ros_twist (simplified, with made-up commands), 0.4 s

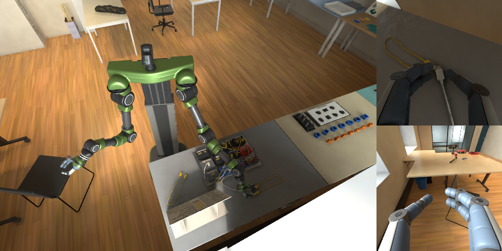R 463 -631 349, 16 -93 -34, -98 -20 8, 25, tips 0 -21 146, 12 20 147, -12 20 147. L 665 645 46, 27 67 -69, 74 -60 -29, 23, tips 0 21 145, 12 -20 146, -12 -20 146. Base. Camera 1078 135 1520, -60 6 -80, 11 99 -1

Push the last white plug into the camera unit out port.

right_twist: {linear: {x: 0.000, y: 0.000, z: 0.000}, angular: {x: 0.00, y: 0.00, z: 0.00}}
right_gripper: {position: 0.025}
right_thumb: {thumb_x: 0.000, thumb_y: 0.000, thumb_z: 0.000}
right_index: {index_x: 0.000, index_y: 0.000, index_z: 0.000}
right_middle: {middle_x: 0.000, middle_y: 0.000, middle_z: 0.000}
left_twist: {linear: {x: -0.002, y: 0.003, z: -0.053}, angular: {x: -0.01, y: 0.00, z: 0.00}}
left_gripper: {position: 0.017}
left_thumb: {thumb_x: 0.000, thumb_y: -0.008, thumb_z: 0.000}
left_index: {index_x: 0.000, index_y: 0.008, index_z: 0.000}
left_middle: {middle_x: 0.000, middle_y: 0.008, middle_z: 0.000}
cmd_vel: {linear: {x: 0.000, y: 0.000}, angular: {z: 0.000}}
